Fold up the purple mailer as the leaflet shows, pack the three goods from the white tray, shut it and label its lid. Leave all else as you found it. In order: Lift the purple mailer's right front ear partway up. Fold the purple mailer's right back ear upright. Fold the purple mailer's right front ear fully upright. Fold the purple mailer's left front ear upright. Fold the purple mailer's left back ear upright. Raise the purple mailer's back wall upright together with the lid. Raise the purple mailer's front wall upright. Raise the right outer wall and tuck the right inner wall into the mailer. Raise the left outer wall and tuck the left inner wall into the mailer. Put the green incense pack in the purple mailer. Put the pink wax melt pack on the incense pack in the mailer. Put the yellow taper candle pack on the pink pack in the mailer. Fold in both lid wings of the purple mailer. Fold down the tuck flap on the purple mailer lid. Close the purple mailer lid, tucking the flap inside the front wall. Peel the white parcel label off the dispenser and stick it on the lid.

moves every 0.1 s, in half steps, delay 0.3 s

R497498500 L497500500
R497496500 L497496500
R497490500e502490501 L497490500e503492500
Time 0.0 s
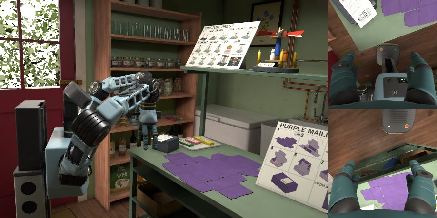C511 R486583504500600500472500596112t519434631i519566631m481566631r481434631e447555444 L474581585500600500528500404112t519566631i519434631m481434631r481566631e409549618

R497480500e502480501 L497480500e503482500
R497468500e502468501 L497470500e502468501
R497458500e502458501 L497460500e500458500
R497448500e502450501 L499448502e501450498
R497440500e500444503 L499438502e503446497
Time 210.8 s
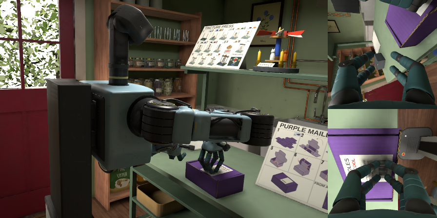C511 R552609505500600500415500448008t519488631i519512631m481512631r481488631e566546430 L522594521537539584484592464034t519525631i519475631m481475631r481525631e449609515

hold
hold
R501468474t500488500i500512500m500512500r500488500 Lt500508500i500492500m500492500r500508500
R506442444t500484500i500516500m500516500r500484500
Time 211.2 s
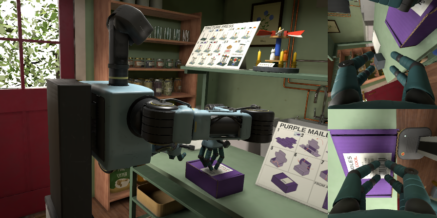C511 R552606505500600500415500448008t519488631i519512631m481512631r481488631e566544430 L522594521537539584484592464034t519525631i519475631m481475631r481525631e449609515

R511434409i500514500
R516446384
R519458371
R521464372e494484373
R516470390
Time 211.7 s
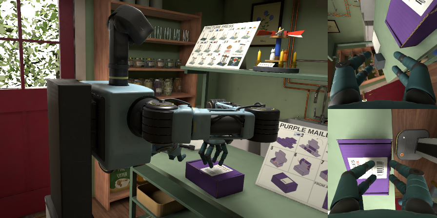C511 R553599498501600500415501448034t519475631i519525631m481524631r481476631e568541423 L522594521537539584484592464047t519532631i519468631m481468631r481532631e449609515

R511478414
R506486447
hold
hold
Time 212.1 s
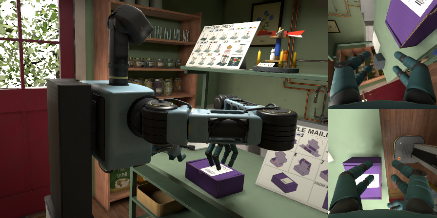C511 R557593477501600501415501448039t519472631i519528631m481528631r481472631e568539401 L522594520537539584484592464049t519533631i519467631m481467631r481533631e449609515

hold
hold
hold
hold
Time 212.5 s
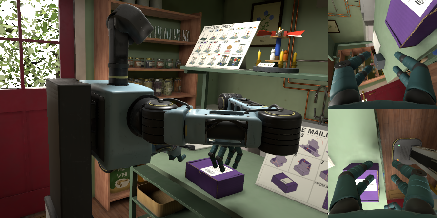C511 R558591470500600500415500448039t519472631i519528631m481528631r481472631e566538394 L522594520537539584484592464049t519533631i519467631m481467631r481533631e449609515

hold
L496500502
hold
R496498502
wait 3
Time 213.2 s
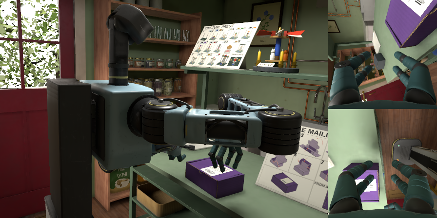C511 R558591470500600500415500448039t519472631i519528631m481528631r481472631e566538395 L522594521537539584484592464049t519533631i519467631m481467631r481533631e448609515

hold
hold
hold
hold
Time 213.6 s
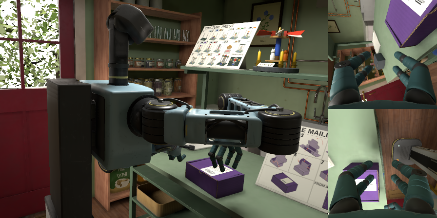C511 R558591470500600500415500448039t519472631i519528631m481528631r481472631e566538395 L522594521537539584484592464049t519533631i519467631m481467631r481533631e448609515

hold
hold
hold
hold
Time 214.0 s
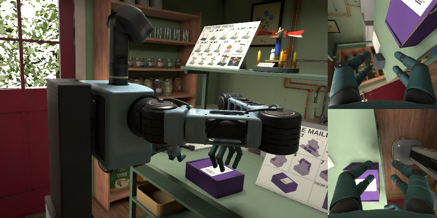C511 R558591470500600500415500448039t519472631i519528631m481528631r481472631e566538395 L522594521537539584484592464049t519533631i519467631m481467631r481533631e448609515

done
